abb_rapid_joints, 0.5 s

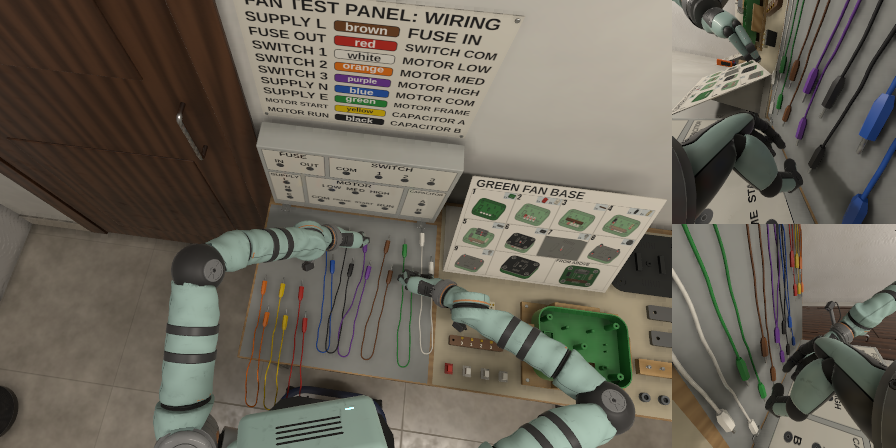R joints 72 79 -73 121 71 -26 -27, 527 -167 61, 64 2 -76, -4 100 0, 10, tips 14 23 90, 15 56 91, 5 36 62. L joints 120 35 -129 88 131 3 -55, 614 4 42, 53 1 -85, -1 100 1, 9, tips 15 -23 90, 15 -55 91, 6 -36 58. Torso joints 176. Base. Camera 223 -11 1146, 35 5 -93, 14 -99 0
T_ROB_R: MoveAbsJ [72.0,78.6,-73.2,120.6,71.4,-26.4,-27.3], vmax, fine, tool0;
T_ROB_R: g_MoveTo 10.2;
T_ROB_R: Set_thumb [14.3,23.2,90.1];
T_ROB_R: Set_index [14.6,55.6,91.4];
T_ROB_R: Set_middle [5.2,36.5,62.1];
T_ROB_L: MoveAbsJ [119.8,34.8,-128.9,87.8,130.5,2.7,-55.2], vmax, fine, tool0;
T_ROB_L: g_MoveTo 9.4;
T_ROB_L: Set_thumb [14.7,-23.4,89.8];
T_ROB_L: Set_index [14.6,-54.8,91.1];
T_ROB_L: Set_middle [5.7,-36.0,57.8];
Set_torso [175.7];
Set_base [0.0,0.0,0.0];

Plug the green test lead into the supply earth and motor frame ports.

T_ROB_R: MoveAbsJ [72.0,78.5,-73.2,120.5,71.5,-26.4,-27.3], vmax, fine, tool0;
T_ROB_R: g_MoveTo 10.8;
T_ROB_R: Set_index [14.7,56.2,91.5];
T_ROB_R: Set_middle [5.2,36.7,62.9];
T_ROB_L: MoveAbsJ [129.9,23.1,-129.9,83.6,136.6,-1.1,-43.7], vmax, fine, tool0;
T_ROB_L: g_MoveTo 10.2;
T_ROB_L: Set_thumb [14.8,-22.6,89.9];
T_ROB_L: Set_index [14.3,-55.1,91.0];
T_ROB_L: Set_middle [4.7,-37.0,61.8];
Set_base [-0.1,0.1,0.0];
